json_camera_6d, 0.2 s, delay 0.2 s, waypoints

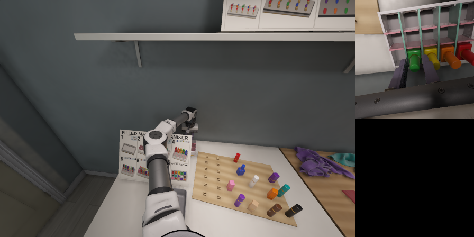R 85 145 885, 0 82 57, -100 -1 2, 30. Base. Camera 713, 0 -82 -57
{"arm": {"position": [0.085, 0.145, 0.885], "rotation": [-0.023, 0.572, -0.820, -1.000, -0.010, 0.021], "gripper": 0.030}, "base": [0.000, 0.000, 0.000]}

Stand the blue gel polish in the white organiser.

{"arm": {"position": [0.091, 0.110, 0.857], "rotation": [-0.037, 0.573, -0.818, -0.999, -0.022, 0.030], "gripper": 0.030}, "base": [0.000, 0.000, 0.000]}
